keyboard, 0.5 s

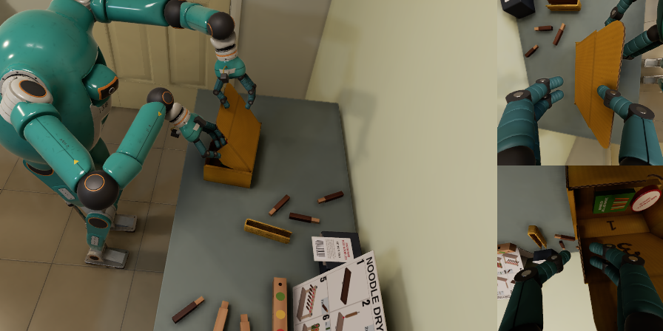R 0 942 822, 70 71 -6, 14 -6 99, 28, tips 0 -23 145, 12 22 147, -12 22 146. L 49 842 921, 26 93 -25, -94 31 16, 50, tips 0 35 146, 12 -33 147, -12 -33 146. Base. Camera 1956, 8 77 63, 100 -10 0

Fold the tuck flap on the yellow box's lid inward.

R> a43 r13 s62 i2 e5 j1 L> x1
